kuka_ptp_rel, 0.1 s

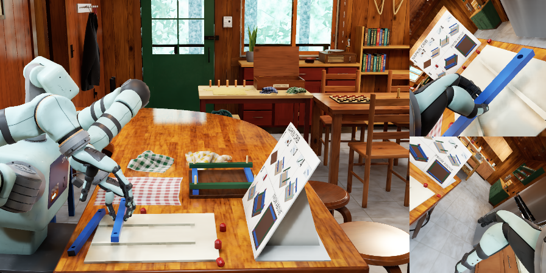R joints 76 136 -44 119 138 -82 49, 360 -442 1243, 0 0 -100, 98 -17 0, 81, tips 13 -10 103, 18 89 104, 3 90 105. L joints 132 16 -86 117 117 -104 166, 318 -107 1062, 0 0 -100, -100 -6 0, 15, tips 13 -26 105, 18 -54 105, 3 -54 105. Torso joints 261. Base. Camera 591 -1437 1626, -3 97 -24, 100 3 0

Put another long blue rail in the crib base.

R: PTP_REL {A1 -0.05, A2 -0.07, A3 0.06, A4 -0.05, A5 -0.01, A6 -0.04, A7 0.04}
L: PTP_REL {A1 -0.17, A2 3.62, A3 0.21, A4 1.99, A5 0.33, A6 0.03, A7 -1.65}
L: GRIP(0.6)
